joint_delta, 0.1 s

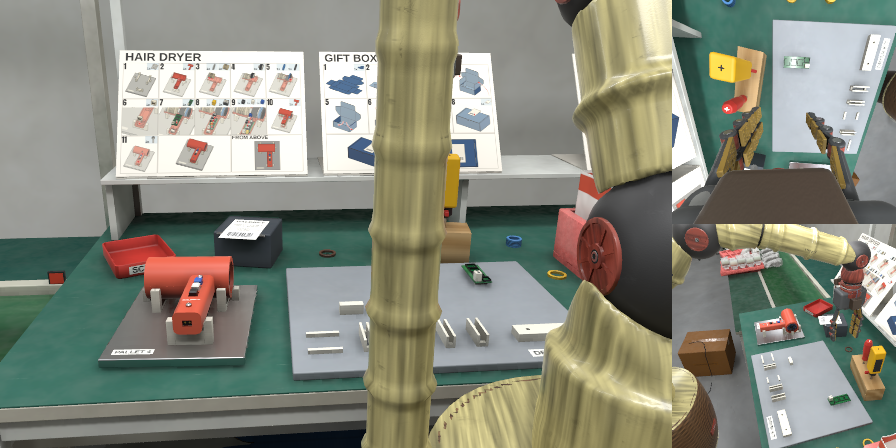R joints -13 31 13 67 1 70 85, 719 157 267, -1 1 -100, -95 -31 1, 72. Torso joints 316. Base. Camera -377 196 475, 94 11 -32, 12 -99 1

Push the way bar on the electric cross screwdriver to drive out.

R526571471416495536541500 B500500500
